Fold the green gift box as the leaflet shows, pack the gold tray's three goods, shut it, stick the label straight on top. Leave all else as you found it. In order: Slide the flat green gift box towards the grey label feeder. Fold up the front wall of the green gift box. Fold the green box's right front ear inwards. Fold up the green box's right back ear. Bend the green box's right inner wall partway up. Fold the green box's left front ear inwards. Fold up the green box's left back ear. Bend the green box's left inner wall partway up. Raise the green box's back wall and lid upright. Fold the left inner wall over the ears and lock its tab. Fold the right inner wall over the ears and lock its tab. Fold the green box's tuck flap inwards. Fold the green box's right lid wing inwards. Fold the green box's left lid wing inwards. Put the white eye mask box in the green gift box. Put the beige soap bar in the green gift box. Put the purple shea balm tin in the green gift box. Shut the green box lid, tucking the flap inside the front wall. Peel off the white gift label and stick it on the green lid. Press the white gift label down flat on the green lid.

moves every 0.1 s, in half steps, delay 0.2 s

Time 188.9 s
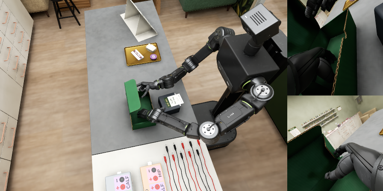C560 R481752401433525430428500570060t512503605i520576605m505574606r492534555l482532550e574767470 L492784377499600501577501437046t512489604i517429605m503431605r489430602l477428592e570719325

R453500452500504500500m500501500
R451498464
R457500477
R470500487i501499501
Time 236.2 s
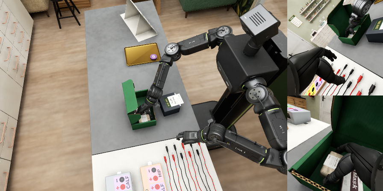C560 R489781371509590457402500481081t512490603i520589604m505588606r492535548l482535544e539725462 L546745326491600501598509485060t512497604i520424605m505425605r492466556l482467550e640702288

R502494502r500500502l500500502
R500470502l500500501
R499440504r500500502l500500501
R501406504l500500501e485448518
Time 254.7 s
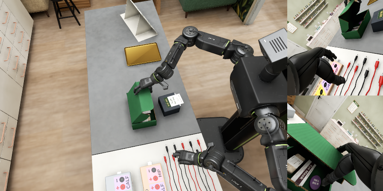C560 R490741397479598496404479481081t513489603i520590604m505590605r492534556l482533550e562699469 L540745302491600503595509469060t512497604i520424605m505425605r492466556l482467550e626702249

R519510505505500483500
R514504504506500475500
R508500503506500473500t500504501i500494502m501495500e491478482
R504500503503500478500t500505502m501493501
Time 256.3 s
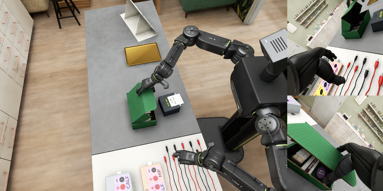C560 R494743398493600498402493480081t512492604i520592603m505592604r492534553l482533548e561698468 L540745302491600503595509469060t512497604i520424605m505425605r492466556l482467550e626702249

R491516503501500494500
R495520503499500506500
R499526504495500517500
R503528505494500527500
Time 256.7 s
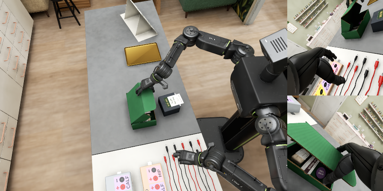C560 R494743398494600499402493480081t512492604i520592603m505592604r492534553l482533548e561698467 L540745302491600503595509469060t512497604i520424605m505425605r492466556l482467550e626702249

R503530505493500533500
R504530503493500533500t499509502i500491503m500491502
R502528502493500533500t500510503i500491503
R502528502493500533500t500511503i500491503m499491502r500500499l501501499e514536516
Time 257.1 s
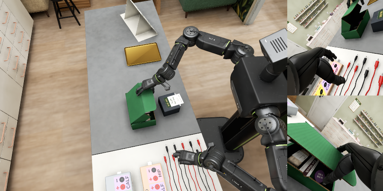C560 R493745398479598496404479481081t512493604i520591604m505591605r492534553l482533548e563702471 L540745302491600503595509469060t512497604i520424605m505425605r492466556l482467550e626702249

R500526502493500533500t501513503i500490503e514540514
R500526502493500533500t501516503e513546508
R500524500493500533500t501517503i499488503m500490501r500501499e513550506
R500524500493500533500e514550504
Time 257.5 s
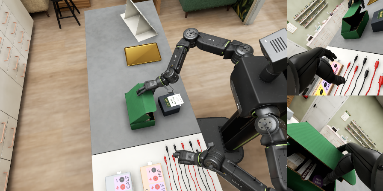C560 R493748398460591492411459482081t512492604i520591604m505590605r492534552l482534547e565708474 L540745302491600503595509469060t512497604i520424605m505425605r492466556l482467550e626702249

R500522500493500533500t501515502i499486504m500489501l500500499e512550500
R500518500494500523500t501515502m499488501e508536499
Rt501515502i500485504r500500499
Rt501516502i499482505
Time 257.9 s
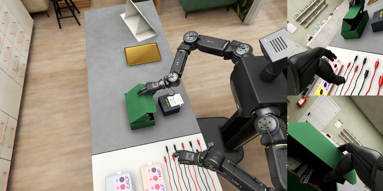C560 R493751398443582488420442484078t512498605i520590604m505588605r492535551l482534547e568715475 L540745302491600503595509469060t512497604i520424605m505425605r492466556l482467550e626702249

Rt501518502i499481505
Rt501520502m500489501
Rt501521502i499480505r500500499l500500499
Rt501523501m500488500
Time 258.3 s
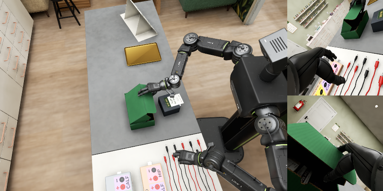C560 R493752398438578487424437485078t512497605i520591604m505586606r492535551l482534546e568718475 L540745302491600503595509469060t512497604i520424605m505425605r492466556l482467550e626702249

Rt501524501i499479504
R500500500500500500500t501524501i499478504m500487500
Rt501524500i499478504m500485500r499501499
hold
Rt502525500i499479504m500483500l500501499
Rt502525500i499478504m500482500r500500499
R502498500500500500500t502526500i499476504
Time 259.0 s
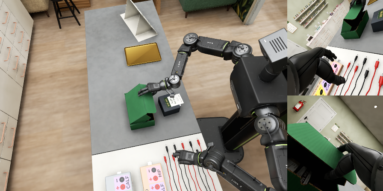C560 R492752398438577486424436485071t512503605i520588605m505586606r491535549l482534545e569718475 L540745302491600503595509469060t512497604i520424605m505425605r492466556l482467550e626702249

Rt501527499i499475504m499481500
Rt502529499i499474504
Rt502530498i499473504m500480499r500501499
Rt501523500i499480504m500485500
Rt500507501i500493502m500495501r500499500
Rt500498500i500499500m500501500r500499501
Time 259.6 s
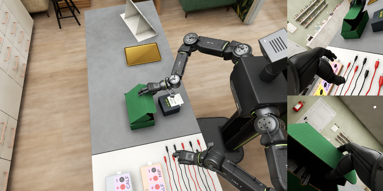C560 R493751398437577486425436485070t512505605i520588604m505585606r491536548l482535544e569718476 L540745302491600503595509469060t512497604i520424605m505425605r492466556l482467550e626702249

Rt500498500i499500500m500501500
Rt500499500i500501500
Rt500499500
Rt500498500
Rt500498500i500497501
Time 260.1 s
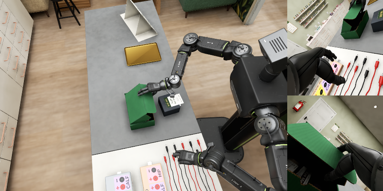C560 R493751398438577486424436485079t512499605i520594602m505588606r492535549l482535544e569718476 L540745302491600503595509469060t512497604i520424605m505425605r492466556l482467550e626702249

Ri500496501
Rt501500500i500496501
Rt501501500m500498500
hold
Rt501502500i500499501
Rr500500499
hold
Rt501503501m499498501
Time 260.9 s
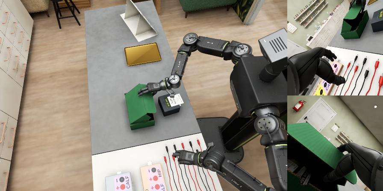C560 R492751398438577486424436485079t512497605i520591603m505587606r492535549l482535544e569718476 L540745302491600503595509469060t512497604i520424605m505425605r492466556l482467550e626702249

Rt501504501
hold
Rt500504500m500499500
Ri500496501
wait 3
Ri500498501
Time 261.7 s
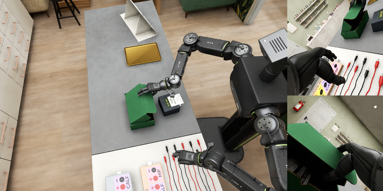C560 R493751398438577486425436485075t513500605i520589604m504587606r492535548l482535544e569718476 L540745302491600503595509469060t512497604i520424605m505425605r492466556l482467550e626702249

Ri500496501
Ri500495501m501499500
Ri500495502
Ri500494502r500500501
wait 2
Ri500494501
Rm499500500
Ri500494502
Ri500494502
Ri500492502
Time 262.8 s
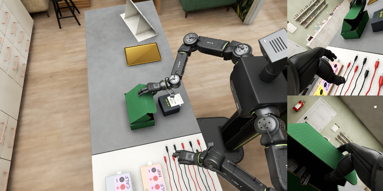C560 R493751398438577486424436485075t513499604i520586605m504587606r492535549l482535544e569718476 L540745302491600503595509469060t512497604i520424605m505425605r492466556l482467550e626702249

Rt499503501i500492502
hold
hold
hold
Ri499492502
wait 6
Rt501505501
hold
hold
hold
R502500502501500496500
R505496505507502483500
R511488506511502467500
R513482506513500457500
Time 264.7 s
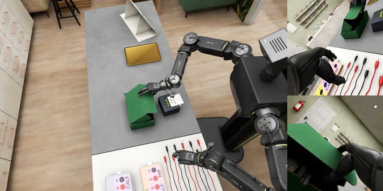C560 R493751398438578487424437485077t512497604i519586605m504587606r492535549l482535544e569718476 L540745302491600503595509469060t512497604i520424605m505425605r492466556l482467550e626702249

R513478506511500455500
R514474504509500455500t499505500
R512472504509500455500i499491502m501498500e484438487
R508474501509500455500e481440479 Le498502500
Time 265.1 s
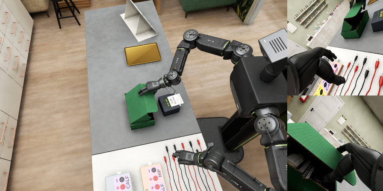C560 R495749399456589492412455482079t513497604i520587605m504589606r492535549l482535544e567711475 L540745302491600503595509469060t512497604i520424605m505425605r492466556l482467550e626702249

R502474500509500455500
R498476500509500455500m500496501
R496478499509500455500m500495501
R496478499509500455500i500488503m500493502
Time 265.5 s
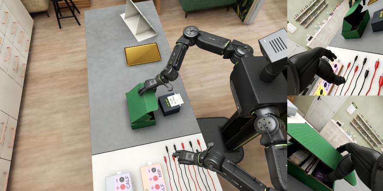C560 R496746399478598497404478481078t512499604i519589604m505591605r492535549l482535544e564702473 L540745302491600503595509469060t512497604i520424605m505425605r492466556l482467550e626702249

R496480499507500456500m500492501
R498486500505500466500m500491501
Rm500490501
R502500500m500489502
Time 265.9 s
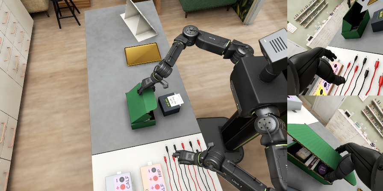C560 R496742399501600501402501481079t512499604i520590604m505591606r492535549l482535544e561697467 L540745302491600503595509469060t512497604i520424605m505425605r492466556l482467550e626702249

hold
Rm500489501
hold
Rm501490501
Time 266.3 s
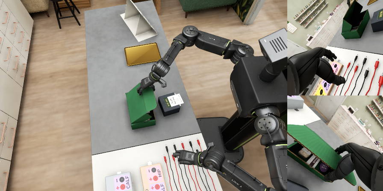C560 R496741399506600502402507480076t512499604i520587605m504589606r492535549l482535544e560695465 L540745302491600503595509469060t512497604i520424605m505425605r492466556l482467550e626702249

Rm501490501
Rt500502501
hold
Rt501504501m500491501
Rt501506501
